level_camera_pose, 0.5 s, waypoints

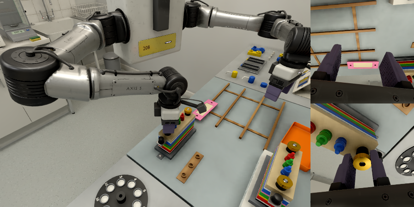R 44 435 432, 0 100 0, 3 0 -100, 28. L 417 339 498, 0 100 0, -82 0 -58, 68. Base. Camera 1418, 0 62 79, 100 0 0
R511609358500600500503500400028 L604585374500600500418500442068 B500500500

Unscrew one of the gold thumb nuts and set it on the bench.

R514600358500600500457500410000
